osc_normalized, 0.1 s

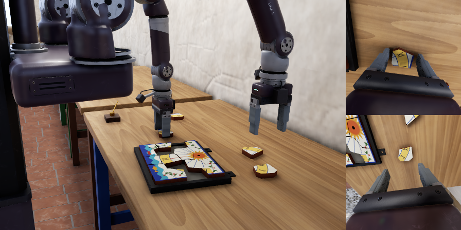R 499 -221 144, -1 0 -100, 99 -16 -1, 78. L 393 200 24, 0 0 -100, 13 99 0, 73. Base. Camera -136 -828 431, 47 84 -29, 87 -49 1

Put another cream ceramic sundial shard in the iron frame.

[0.000, 0.000, 0.000, 0.000, 0.000, 0.000, -0.65, 0.000, 0.000, 0.000, 0.000, 0.000, 0.000, 0.11, 0.000, 0.000, 0.000]
